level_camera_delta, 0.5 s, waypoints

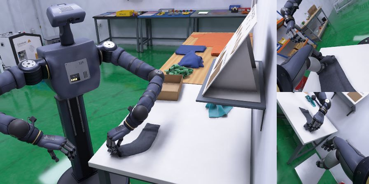R -362 668 832, 17 98 2, 98 -17 13, 52, tips 15 13 125, 21 80 125, 4 80 125, -13 81 122, -27 83 109. L -174 744 969, -19 98 -6, 94 20 27, 1, tips 15 -35 125, 22 -51 126, 3 -51 126, -12 -47 122, -27 -49 109. Base. Camera 1575, -3 42 91, 100 8 0

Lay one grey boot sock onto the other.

R500500500500500500499t500500500i500500500m500500500r500500500l500500500 L511493503494500522499t501486495i498509496m501505498r500500500l500500500
